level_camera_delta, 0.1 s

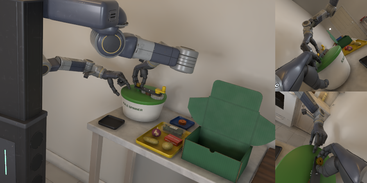R 76 538 1465, 1 100 1, -67 0 74, 20, tips 14 29 124, 25 64 126, 6 64 125, -10 43 56, -22 42 51. L -2 592 1485, 63 75 -22, -70 66 25, 40, tips 15 -9 124, 15 -85 125, 6 -44 75, -10 -40 66, -21 -39 59. Base. Camera 1518, 5 37 93, 99 -12 0

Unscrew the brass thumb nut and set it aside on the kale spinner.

R501501500498454501484t501512497i497489497m500492497r500500500l501500500 L499510500500500503485t500500500i501519499m500500500r500500500l500500501
